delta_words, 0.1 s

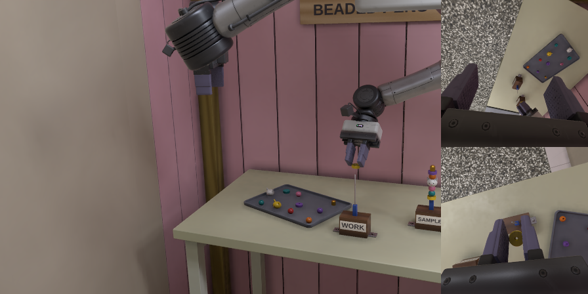R 324 464 1378, -34 76 -56, -85 0 52, 21. L -41 244 1376, 0 100 0, 28 0 96, 94. Base. Camera 665, -2 28 96, 100 6 0

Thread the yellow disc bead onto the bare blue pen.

R left 4 down 3 near 11 close 4 L right 0 B500500500
